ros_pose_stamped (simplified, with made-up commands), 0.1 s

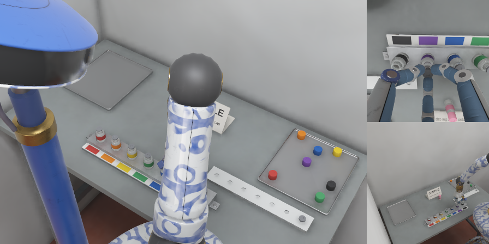R 353 182 86, 0 0 -100, 50 86 0, 13, tips 0 -14 146, 12 7 146, -13 8 146. Base. Camera -327 -278 1134, 57 39 -72, 55 -83 0
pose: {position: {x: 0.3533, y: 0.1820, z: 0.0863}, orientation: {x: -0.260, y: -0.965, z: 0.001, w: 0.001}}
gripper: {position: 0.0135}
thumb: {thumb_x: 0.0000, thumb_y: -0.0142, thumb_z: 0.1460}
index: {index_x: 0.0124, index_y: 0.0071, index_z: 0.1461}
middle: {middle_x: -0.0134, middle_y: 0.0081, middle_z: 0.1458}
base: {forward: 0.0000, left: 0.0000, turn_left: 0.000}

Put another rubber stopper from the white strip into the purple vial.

pose: {position: {x: 0.3533, y: 0.1821, z: 0.0841}, orientation: {x: -0.260, y: -0.966, z: 0.001, w: 0.001}}
gripper: {position: 0.0000}
thumb: {thumb_x: 0.0000, thumb_y: -0.0063, thumb_z: 0.1422}
index: {index_x: 0.0016, index_y: 0.0010, index_z: 0.1403}
middle: {middle_x: -0.0035, middle_y: 0.0023, middle_z: 0.1400}
base: {forward: 0.0000, left: -0.0001, turn_left: 0.000}
